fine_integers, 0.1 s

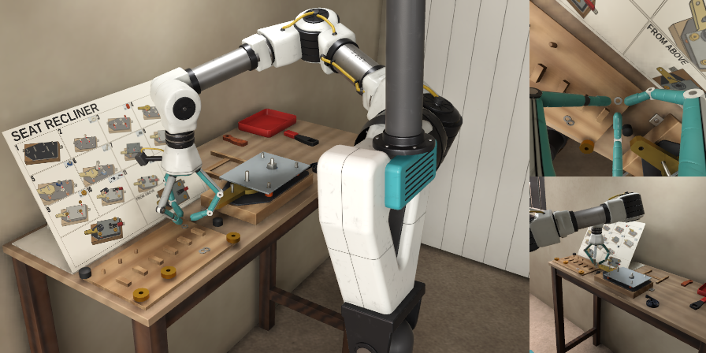R 512 -61 5, 0 -1 -100, 17 -98 1, 25, tips 0 -19 167, 16 10 168, -16 9 167. Base. Camera -307 791 708, 52 -73 -44, -81 -58 1
51198,-6126,524,31224,2726,53,2516,0,-1917,16740,1635,979,16777,-1624,930,16745,0,0,0

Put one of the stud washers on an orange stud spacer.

51241,-6139,13,31217,2725,57,2538,0,-1936,16784,1654,999,16789,-1669,970,16820,-2,14,1
